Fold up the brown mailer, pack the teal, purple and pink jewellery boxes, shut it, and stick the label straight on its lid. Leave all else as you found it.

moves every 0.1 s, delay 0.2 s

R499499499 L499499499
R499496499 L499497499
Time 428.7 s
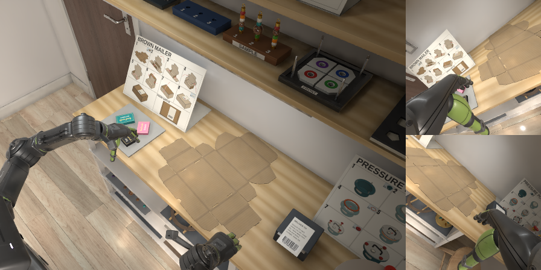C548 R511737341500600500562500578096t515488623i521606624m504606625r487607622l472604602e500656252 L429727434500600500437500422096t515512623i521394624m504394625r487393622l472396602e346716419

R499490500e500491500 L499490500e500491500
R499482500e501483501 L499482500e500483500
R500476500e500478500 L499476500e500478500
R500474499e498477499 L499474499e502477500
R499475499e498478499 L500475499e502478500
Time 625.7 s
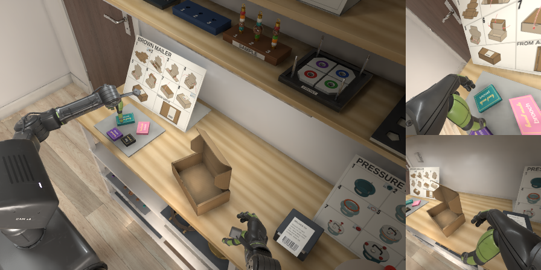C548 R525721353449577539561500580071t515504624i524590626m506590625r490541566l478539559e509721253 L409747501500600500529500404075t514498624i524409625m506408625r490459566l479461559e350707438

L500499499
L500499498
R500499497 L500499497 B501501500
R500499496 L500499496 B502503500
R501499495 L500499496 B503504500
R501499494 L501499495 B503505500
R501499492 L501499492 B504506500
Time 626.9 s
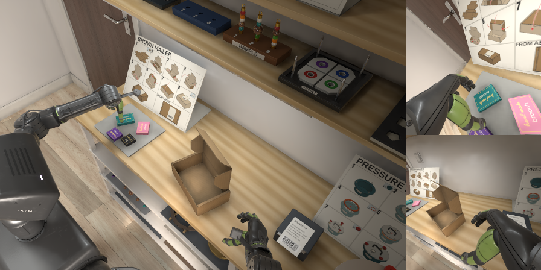C548 R525721353449577539561500580071t515504624i524590626m506590625r490541566l478539559e505721254 L409747501500600500529500404075t514498624i524409625m506408625r490459566l479461559e347707443

R503499485 L503499485 B508512500
R503499485 L503499485 B508513500
R503499485 L503499485 B508514500
R503499484 L503499484 B508514500
R503499484 L503499483 B509514500
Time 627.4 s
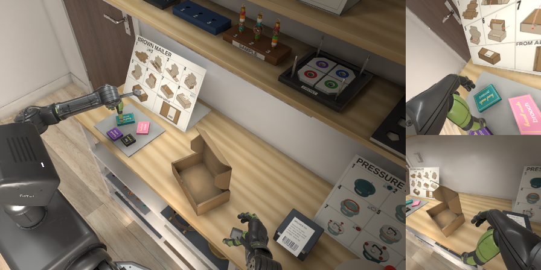C548 R525721353449577539560500580071t515504624i524590626m506590625r490541566l478539559e500722258 L409747501500600500530500404075t514498624i524409625m506408625r490459566l479461559e344708450

R504499484 L504499483 B509514501
R504499484 L504499484 B509514501
R503499484 L504499484 B509514500
R503499483 L503499484 B509514500
R503500484 L503499485 B508513500
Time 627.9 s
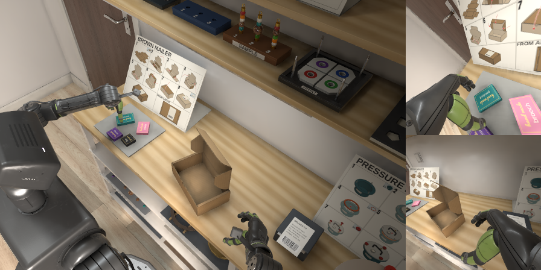C548 R525721353449577539560500580071t515504624i524590626m506590625r490541566l478539559e494723265 L409747501500600500530500405075t514498624i524409625m506408625r490459566l479461559e342710459

R503499485 L503499485 B507512500
R503499486 L503499485 B507512500
R503499486 L503499486e501499501 B507512500
R503499488 L502500488 B507511500
R502499489 L502499489 B507510500
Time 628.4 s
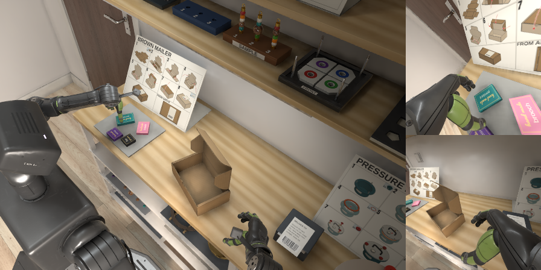C548 R525721353449577539560499580071t515504624i524590626m506590625r490541566l478539559e489725271 L409747500500600500530500404075t514498624i524409625m506408625r490459566l479461559e341711466

R502499490 L503499490 B506509501
R502500491 L502499491 B504508501
R501499492 L501499492 B504506500
R500499493 L500499493 B503505500
R501499495 L501499495 B502504500
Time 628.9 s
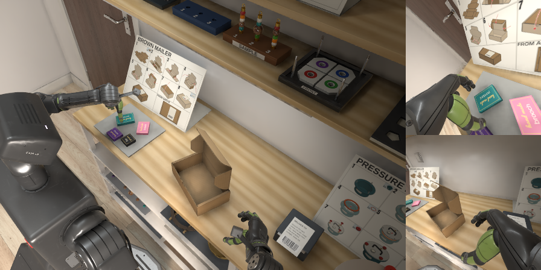C548 R525721353449577539560500580071t515504624i524590626m506590625r490541566l478539559e486726276 L408747501500600500530500405075t514498624i524409625m506408625r490459566l479461559e341711472

R500499497 L500499497 B502503500
L500499498
hold
hold
hold
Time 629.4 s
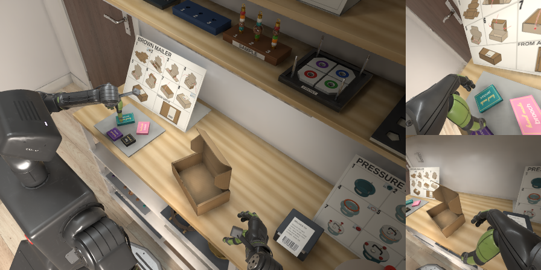C548 R525721354449577539560500580071t515504624i524590626m506590625r490541566l478539559e486726277 L408747501500600500530500405075t514498624i524409625m506408625r490459566l479461559e341712473

hold
hold
L501511508
L502522514
L502525512
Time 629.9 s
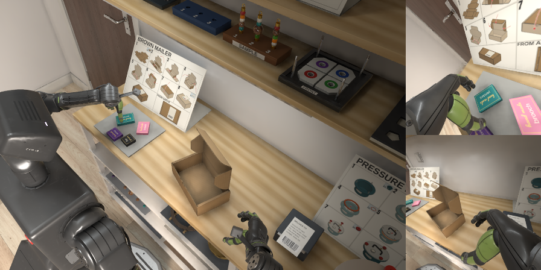C548 R525721353449577539560500580071t515504624i524590626m506590625r490541566l478539559e486726277 L409748502500600500530500405075t514498624i524408625m506408625r490459566l479461559e341712473

L501522508
L500519504
L499516501
L499510499
hold
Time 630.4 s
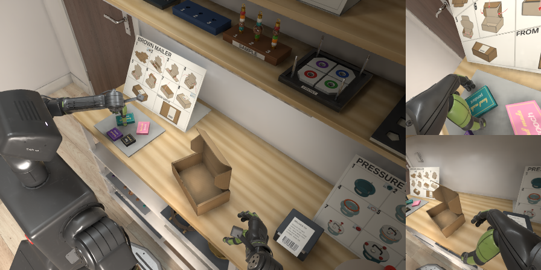C548 R525721354449577539560500580071t515504624i524590626m506590625r490541566l478539559e486726277 L410760506500600500530500405075t514498624i524408625m506408625r490459566l479461559e341716471

Lm500499500
Lt501494500i500505500m500505500
hold
Lt500494500i500505500
Lt500494500i500505500m500505500
Lt500495500i500505500m500505500
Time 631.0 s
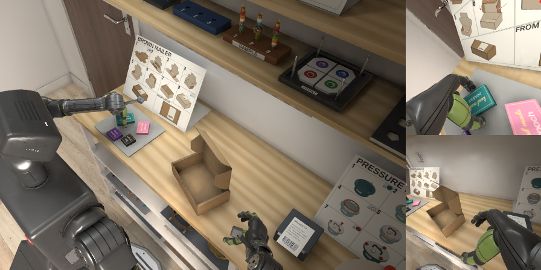C548 R525721353449577539560500580071t515504624i524590626m506590625r490541566l478539559e486726277 L410761506499600500530500405066t515493624i524413625m506410625r490459566l479461559e341717471

Lt500495500i500505500m500505500
Lt500496500i500505500m500505500
Lt500496500i500505500m500505500
Lt500496500m500505500
Lt500501500i500501500m500505500
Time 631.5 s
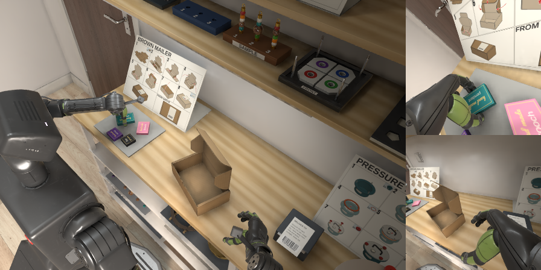C548 R525721353449577539560500580071t515504624i524590626m506590625r490541566l478539559e486726277 L410761506500600500530500405054t515487624i524419625m506417625r490459566l479461559e341717471

Lm500505500
Lt500497500i500502500m500501500
Lt500490500i500504500m500501500r500500498l500500499
Lt501484498i500507499m500503499r500500497l500500497
Lt501484498i499508499m500505499l501500497
Li499509499m500507499r500500497
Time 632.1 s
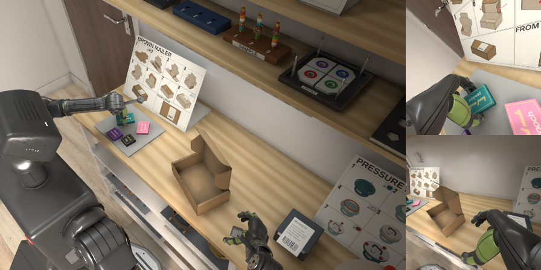C548 R525721353449577539560500580071t515504624i524590626m506590625r490541566l478539559e486726277 L410761506500600500530500405052t515486624i524419625m506419625r490459565l479461559e341717471

Lm500508499r500500497l501499498
Ll500500498
Lr500500497l500500498
L499498500l500500498
L498485498
L500472495500501499500t501485498r500499497l500499498
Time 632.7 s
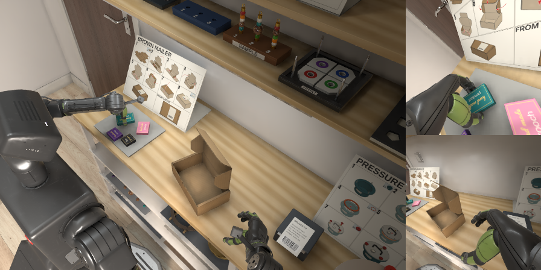C548 R525721353449577539560500580071t515504624i524590626m506590625r490541566l478539559e486726277 L410761506500600500530500405050t515485624i524420625m506420625r490460560l479461554e341717471

L511474484500506500500
L523483473500512500500e515499504
L532488467500515500500r500499499l500499499e521502504
L533490466500516500500
L533491465500516500500
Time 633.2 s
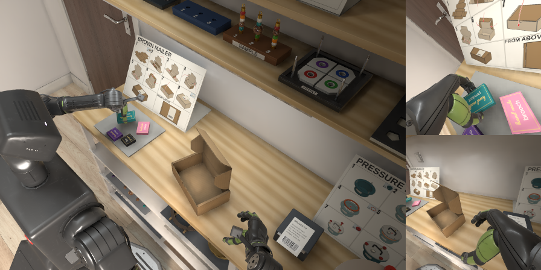C548 R525721353449577539560500580071t515504624i524590626m506590625r490541566l478539559e486726277 L418750495500600500515500401050t515485624i524420625m506420625r490459557l478459552e347715473

L533491465500516500500r500499499
L533491466500516500500
L534491466500516499500e531502499
L534491465499516499500e532500499
L533491465499516500500
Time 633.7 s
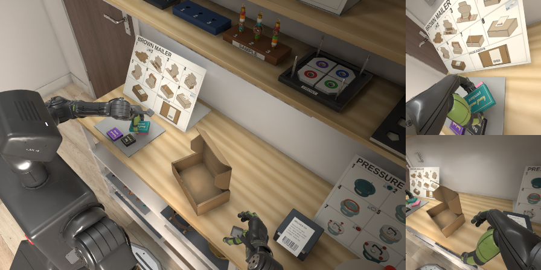C548 R525721353449577539560500580071t515504624i524590626m506590625r490541566l478539559e486726277 L435746479500600501488501401050t515485624i524420625m506420625r490458556l478459551e363718473

L533491465500516500500
L533490466500516500500e534489498
L531491466500516499500e531485499
L530492465500516499500e530491495
L526495463499517500500
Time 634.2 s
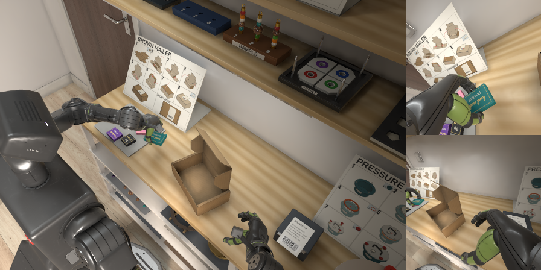C548 R526721353449577539560500580071t515504624i524590626m506590625r490541566l478539559e486726277 L454742460499600501459500409050t515485624i524420625m506420625r490457556l478459551e381715472

L522497462499517500500
L520500462500517499500
L520499462500517499500
L520499461500518499500
L520499462499517499500e523497487
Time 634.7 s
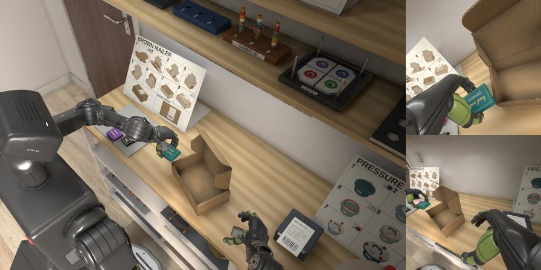C548 R526721353449577539560500580071t515504624i524590626m506590625r490541566l478539559e486726277 L468741439500600501432500427050t515485624i524420625m506420625r490457556l478459551e395715466

L520500461499517500500e523496487
L519500464500516500500
L511499478500510499500
hold
L498499500
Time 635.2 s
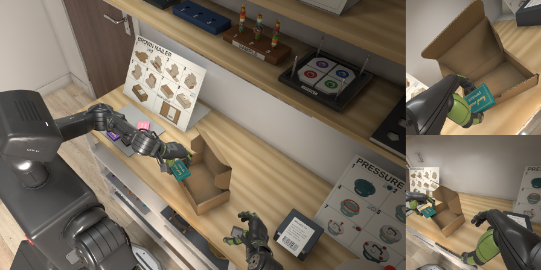C548 R526721353449577539560500580071t515504624i524590626m506590625r490541566l478539559e486726277 L480741419499600501413500451050t515485624i524420625m506420625r490457556l478459551e406714459

hold
hold
hold
hold
L498498501
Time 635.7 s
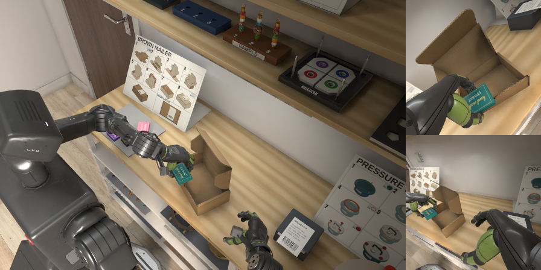C548 R526721353449577539560500580071t515504624i524590626m506590625r490541566l478539559e486726277 L480741419500600500413500451050t515485624i524420625m506420625r490457556l478459551e406714459

hold
hold
L499499500500501500500
hold
L508500499500496500500
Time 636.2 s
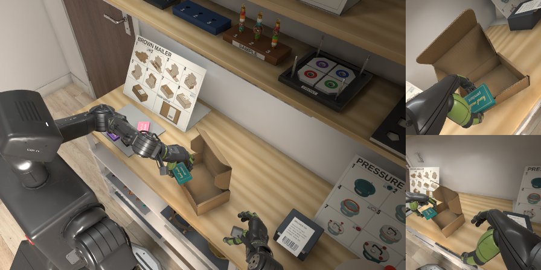C548 R526721353449577539560500580071t515504624i524590626m506590625r490541566l478539559e486726277 L480741419500600500412500452050t515485624i524420625m506420625r490457556l478459551e406714460

L526501499500490500500
L536505498500486500500
L533510499500484500500e526496476
L522518501500487500500e518492485
L510527502501492499500e508492495
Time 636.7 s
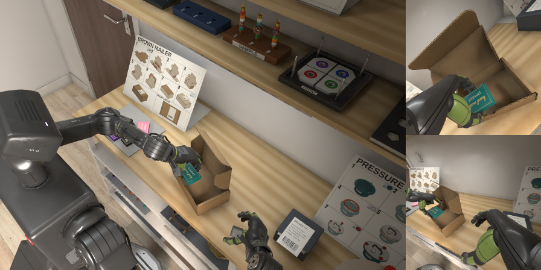C548 R526721353449577539560500580071t515504624i524590626m506590625r490541566l478539559e486726277 L491743419499600500421499439050t515485624i524420625m506420625r490457556l478459551e416713451

L502531501e502494501
L499532501500499499500e499502500
L498526500e498507498
L498517500e499507497
L499509500t500493499i500504500m500504499
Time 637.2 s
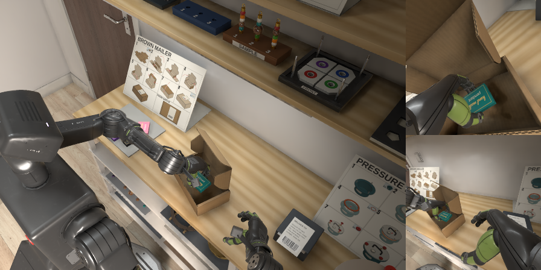C548 R525721354449577539560500580071t515504624i524590626m506590625r490541566l478539559e486726277 L496759420500600500428500431050t515485624i524420625m506420625r490457556l478459551e417712450

L499503500t500499500i500501500m500501500
Lt500502500i500498500m500498500
Lt500504500i500496500m500496500
Lt500506500i500494500m500494500r500501502l500501501
Lr500503503l501503503
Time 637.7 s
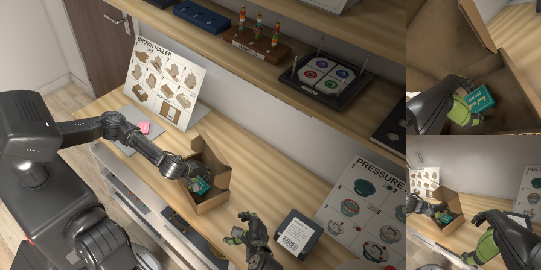C548 R526721353449577539560500580071t515504624i524590626m506590625r490541566l478539559e486726277 L496762420500600500428500431055t515488624i524418625m506418625r490457556l478459551e417713450

Lt500503500i500498500m500498500r500502506l501502505
Lr500501504
Lr500500503l500500502
Lr500500502l500500502
Lr500500502
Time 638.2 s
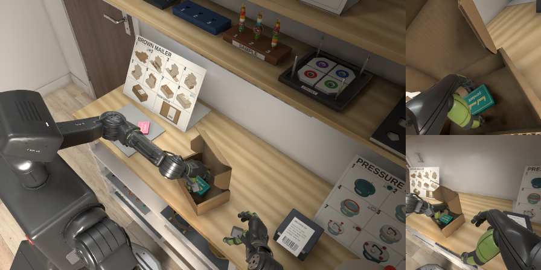C548 R526721353449577539560500580071t515504624i524590626m506590625r490541566l478539559e486726277 L496762419500600500428500431064t515492624i524414625m507414625r490460562l479461556e417713450

Lr500500502
Lr500500502l501500502
L498496500t500501500i500499500m500499500r500500502
L498490500
L499482500r500500501l500500501
L499473500e505484503
L499468500500501500500e506472507
